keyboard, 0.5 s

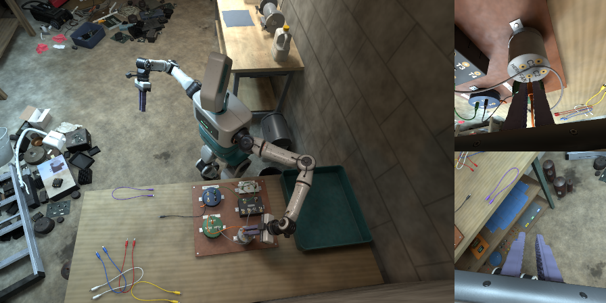R -445 1142 968, -11 82 -56, -59 40 70, 20. L 171 1266 288, -59 80 8, -13 0 -99, 11. Base. Camera 1411, 5 86 52, 100 -6 0

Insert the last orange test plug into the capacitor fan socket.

L> f12 x11
